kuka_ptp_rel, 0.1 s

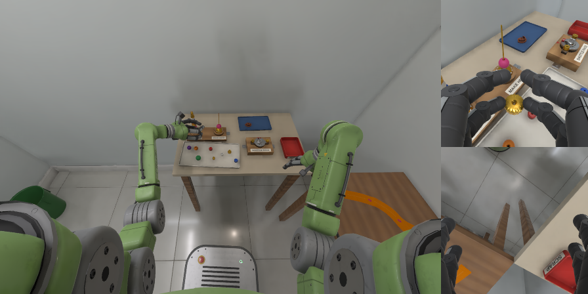R joints 20 -35 91 62 107 163 48, 409 -314 934, -1 0 -100, 78 63 0, 126, tips 18 -74 147, 18 74 147, -18 74 147, -18 -74 147. L joints 13 -1 44 62 82 -90 53, 652 128 938, 56 -68 -47, -77 -63 0, 9, tips 18 13 146, 18 -12 145, -18 -18 146, -18 18 146. Torso joints 692. Base. Camera 107 3 1530, 59 2 -80, 4 -100 0

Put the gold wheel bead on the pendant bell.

R: PTP_REL {A1 -0.02, A2 -0.04, A3 0.31, A4 -0.25, A5 -0.12, A6 0.12, A7 -0.10}
L: PTP_REL {A1 -2.93, A2 1.44, A3 0.10, A4 0.21, A5 -5.34, A6 3.84, A7 3.98}
L: GRIP(9.3)
SET_torso({t1 -1.0})
